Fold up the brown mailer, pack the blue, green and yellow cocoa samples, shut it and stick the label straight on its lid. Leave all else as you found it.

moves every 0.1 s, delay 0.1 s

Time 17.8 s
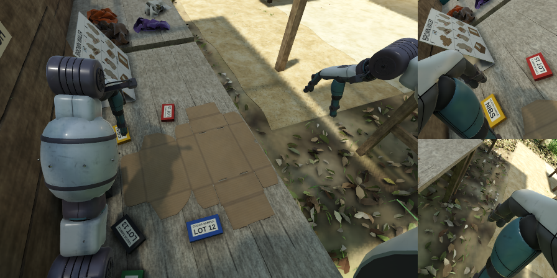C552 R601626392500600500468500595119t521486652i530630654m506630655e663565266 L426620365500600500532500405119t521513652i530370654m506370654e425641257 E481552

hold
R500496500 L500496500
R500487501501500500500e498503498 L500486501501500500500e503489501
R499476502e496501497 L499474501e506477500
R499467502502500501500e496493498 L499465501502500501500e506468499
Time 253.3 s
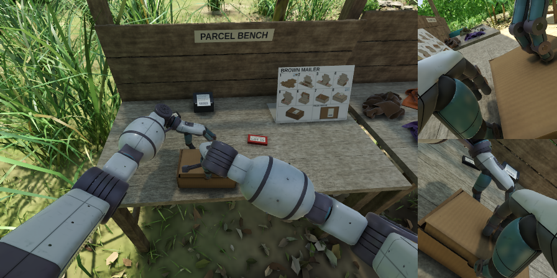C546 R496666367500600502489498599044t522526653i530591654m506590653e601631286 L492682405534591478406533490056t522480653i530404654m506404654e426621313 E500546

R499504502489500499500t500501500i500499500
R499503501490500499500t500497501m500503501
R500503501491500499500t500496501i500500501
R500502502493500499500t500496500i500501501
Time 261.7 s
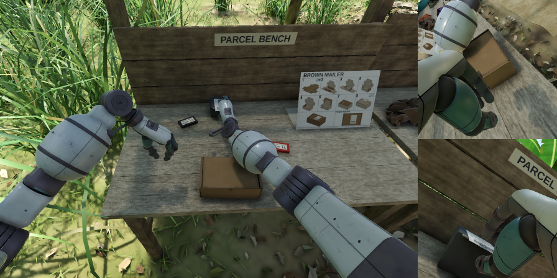C546 R516673472495562579497421562031t521532653i530583655m506584654e557621313 L452652370496600500400496503017t521461653i530423655m506423655e375622282 E500546

Rt500504500i500494500m500495500
Rt500504500i500494500m500495500
Rt500504500i500494500m500495500
Rt500504500i500494500m500495500
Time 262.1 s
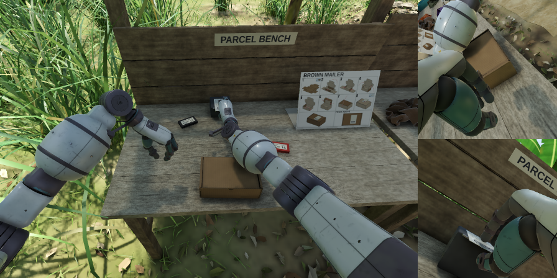C546 R516673472495562579497421562019t521537653i530575655m506578654e557621313 L452652370496600500400496503017t521461653i530423655m506423655e375622281 E500546

Rt500504500i500494500m500495500
Rt500505500i500493500m500495500
Rt500505500i500493499m499495500
Rt500505500i500498499m499495500
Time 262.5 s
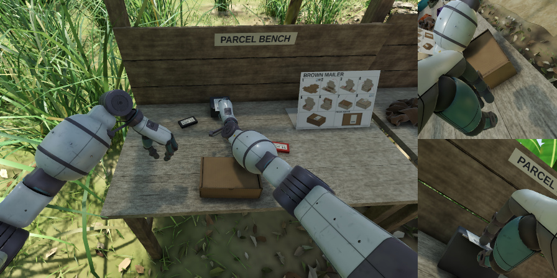C546 R516673472495562579497421562009t522541653i530569656m506572655e558621313 L452652370496600500400496503017t521461653i530423655m506423655e375622282 E500546

Rt500506500m500495500
Rt500501499m500498500
Rt501508497i500493498m501498498
hold
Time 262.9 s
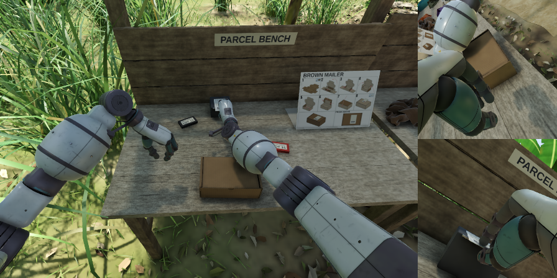C546 R516672472495561579497421561006t522543654i530568655m506569655e558621313 L452652370496600500400496503017t521461653i530423655m506423655e375622282 E500546

Rt500507498
hold
hold
Ri499494498
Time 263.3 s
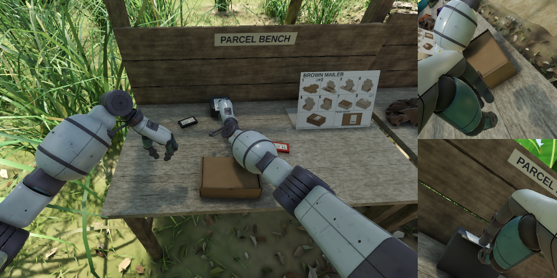C546 R516672472495561579497421561003t522545653i530567655m506569654e558621313 L452652370496600500400496503017t521461653i530423655m506423655e375622282 E500546

Rt500507499i499493498m500498500
Rt501508498i499492498
Rt501509497i500492497
Rt501510497i500491497m500497499
